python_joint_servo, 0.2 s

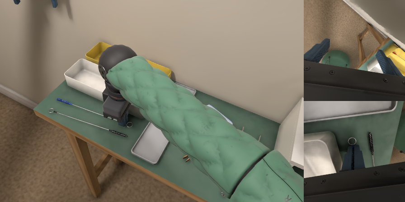R joints -45 97 40 127 91 -82 -31, 556 -474 12, 0 0 -100, -96 28 0, 3. L joints 81 2 -58 70 69 -116 61, 868 -157 172, 0 0 -100, 0 -100 0, 110. Torso joints 457. Camera 159 -558 587, 64 1 -77, 8 -100 5
right.servo_j([-0.788, 1.701, 0.697, 2.221, 1.580, -1.436, -0.545])
right.gripper.move(0.003)
left.servo_j([1.415, 0.031, -1.010, 1.227, 1.199, -2.020, 1.063])
left.gripper.move(0.110)
torso.move(0.457)

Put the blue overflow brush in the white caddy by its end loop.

right.servo_j([-0.790, 1.701, 0.695, 2.221, 1.578, -1.430, -0.546])
right.gripper.move(0.000)
